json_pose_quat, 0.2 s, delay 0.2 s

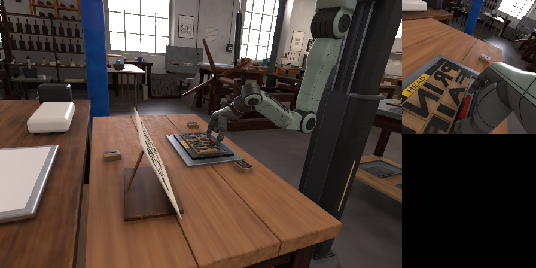R 521 -36 42, 26 3 -96, 12 -99 0, 45, tips 19 12 149, 19 100 150, 8 53 88, -13 49 78. Base. Camera 860 877 403, -28 -90 -34, -96 27 8
{"arm": {"position": [0.521, -0.036, 0.042], "rotation": [0.007, -0.989, -0.060, -0.133], "gripper": 0.045, "thumb": [0.019, 0.012, 0.149], "index": [0.019, 0.100, 0.150], "middle": [0.008, 0.053, 0.088], "ring": [-0.013, 0.049, 0.078]}, "base": [0.000, 0.000, 0.000]}

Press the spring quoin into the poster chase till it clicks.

{"arm": {"position": [0.521, -0.036, 0.068], "gripper": 0.046, "thumb": [0.019, 0.011, 0.149], "middle": [0.008, 0.052, 0.089], "ring": [-0.013, 0.048, 0.080]}}
